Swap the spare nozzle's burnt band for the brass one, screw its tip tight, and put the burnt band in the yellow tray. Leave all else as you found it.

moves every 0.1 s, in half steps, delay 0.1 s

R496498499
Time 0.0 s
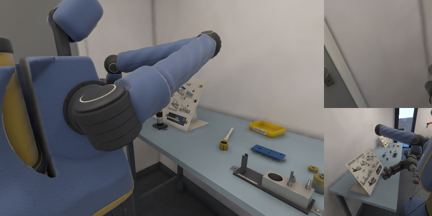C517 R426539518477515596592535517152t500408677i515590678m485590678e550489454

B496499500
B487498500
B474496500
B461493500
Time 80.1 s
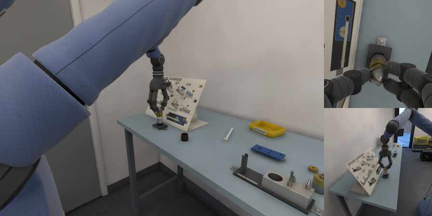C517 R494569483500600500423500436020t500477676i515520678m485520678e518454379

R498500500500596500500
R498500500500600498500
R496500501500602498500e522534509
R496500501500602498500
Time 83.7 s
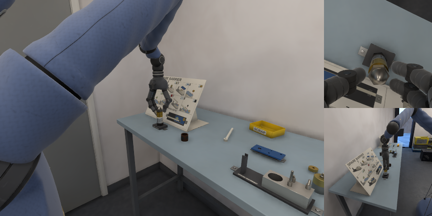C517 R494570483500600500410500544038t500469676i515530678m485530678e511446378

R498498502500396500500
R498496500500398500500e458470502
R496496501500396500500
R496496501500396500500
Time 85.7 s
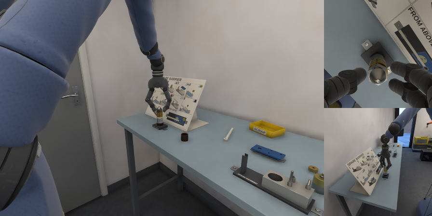C517 R493569483500600500600500497034t500471676i515528678m485528678e478427380

R496498499500494500500t500503500i500496500m500496500e521512503
Rt500503500i500496500m500496500e523512503
R498498500500502500500t500503500i500496500m500496500e521512503
R498498500500504500500t500499500i500496500m500496500e523514503
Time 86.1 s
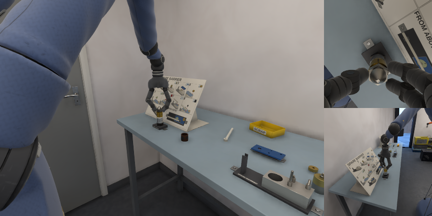C517 R493569483500600500600500503026t500475676i515523678m485523678e482428380

R496498501500504500500i500495500m500496500e523514503
R496498501500508500500t500498500i500501500m500499500e525514504
R496498501500514498500t500505499i500496499m500497499e529518504
R496498501500530498500t500511497i500493497m500493497e547530503
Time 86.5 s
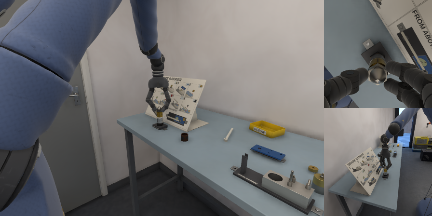C517 R493569483500600500600500499025t500473676i515521678m485521678e486429379

R496498501500548500500t500515495i500489496m500490496e565540500
R498498500500572500500i500489496
R498498500500594500500i500488496m500491497
R496498503500606498500t500513496i500489497
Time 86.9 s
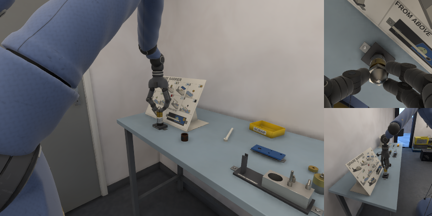C517 R493569483500600500594500465021t500476676i515520678m485519677e497435378

R496498503500608500500
R496498503500608500500
R498498502500606500500
R498500500500604498500
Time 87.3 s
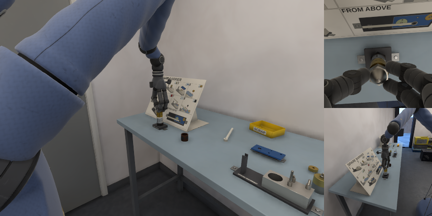C517 R493569484500600500531500405020t500477676i515521678m485519677e510445378

R498500500500604498500e530536510
R498500500500602500500
R498500500500600500500
R498500500500596500500e518524509
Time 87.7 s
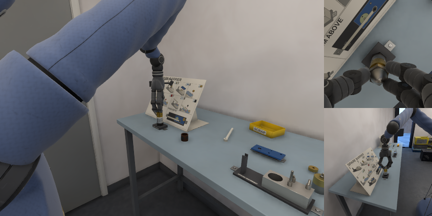C517 R494569483500600500465500406020t500477676i515521678m485519677e515451378

R498500500500590500500
R498500500500588500500e515524508
R498500500500594500500
R496500501500600498500
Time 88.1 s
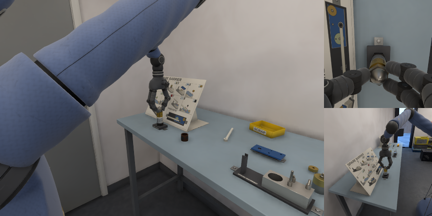C517 R494569483500600500413500451020t500477676i515521678m485519677e520456379

R496500501500602500500e522536509
R496500501500600500500
R496500501500598500500
R496500501500598498500e518534509
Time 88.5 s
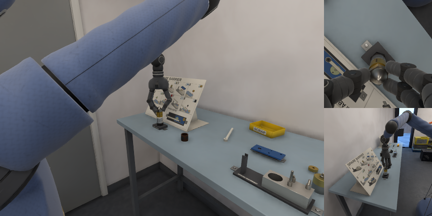C517 R494569483500600500405500532020t500477676i515521678m485519677e526465380

R496500501500598498500
R496500501500596500500e513528508
R496500501500594500500
R496500501500588500500
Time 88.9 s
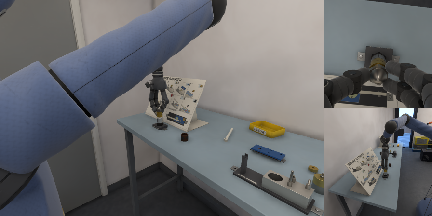C517 R494569483500600500443500582020t500477676i515521678m485519677e528469381

R496500501500586498500e498500502
R496500501500586498500e490488502
R494500501500584498500
R496500501500578500500e496496501
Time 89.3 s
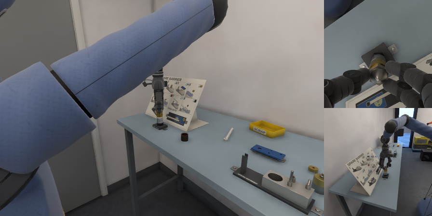C517 R494569483501600500505500600020t500477676i515521678m485519677e529470381

R496500501500568500500e479462495
R496498501500544500500e477462495
R496498501500518500500
hold
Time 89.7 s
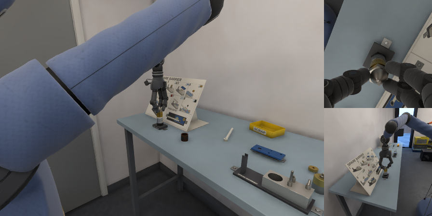C517 R493569483500600500551500586020t500477676i515520678m485519677e526465381

hold
R496500501500496500500t500508497i500492497m500495499e494492501
Rt500502500i500498500m500499500e490484500
R496498499500496498500t500499500i500501500m500501500e488484500
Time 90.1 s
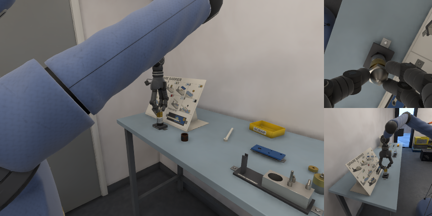C517 R494569483500600500551500586021t500476676i515521678m485519677e524462380

R496500501500494498500t500498500i500502500m500502500e488486500
R496500501500490500500t500497500i500503500m500504500e492490499
R496498501500484500500t500495500i500507500m500507500
R498498498500468500500t500493500i500508500m500510500
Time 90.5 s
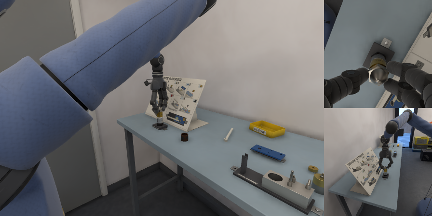C517 R493570483500600500547500588027t500474676i515524678m485522677e522459380

R498498498500450500500t500496500i500506500m500509500
R498496500500428500500m500504501e484480498
R498496500500410500500
R498496500500406500500
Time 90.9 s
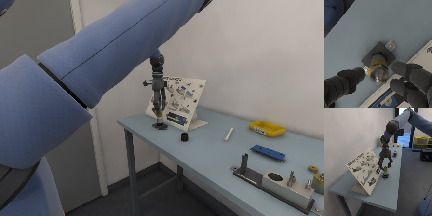C517 R493570483500600500504500600039t500469676i515530678m485531678e519455379

R500498500500412500500
R500498500500414500500
R498496500500406500500
R498498500500398500500
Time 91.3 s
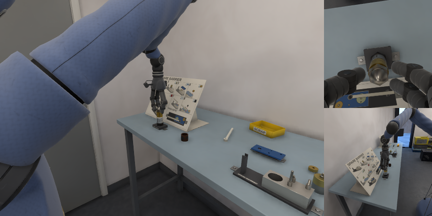C517 R494570483500600500441500581039t500469676i515531678m485530678e515450379

R498498500500396500500e466470501
R498496500500396500500
R498496500500396500500
R496498501500394500500e460470504
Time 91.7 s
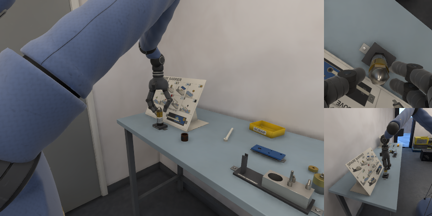C517 R494570483501600500403501525039t500469676i515531678m485530678e509444378

R498498502500396500500
R498496500500396500500
R496496501500394500500e456472505
R498496500500392500500
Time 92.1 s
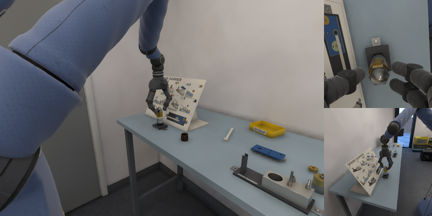C517 R494570483500600500414500449039t500469676i515531678m485530678e500438379

R496496501500392500500e451474508
R498498500500390500500
R496498499500390500500e449478510
R496498499500392502500
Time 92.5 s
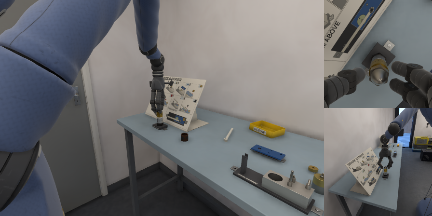C517 R494570484501600499488500401039t500469676i515531678m485530678e486430380

R496496501500406502500e481494505
R498498500500426500500t500502500i500497500m500497500e516510502
R498498500500448500500t500505500i500494500m500494500e528516500
R500498500500470500500
